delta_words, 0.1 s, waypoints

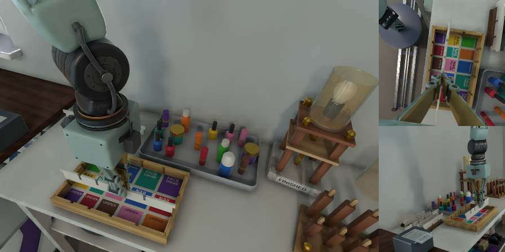R -130 492 299, 0 100 0, 28 0 96, 4. Base. Camera 589, 6 67 74, 100 -9 0

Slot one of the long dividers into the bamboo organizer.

R down 2 near 1 tipaway 0 close 4 B500500500
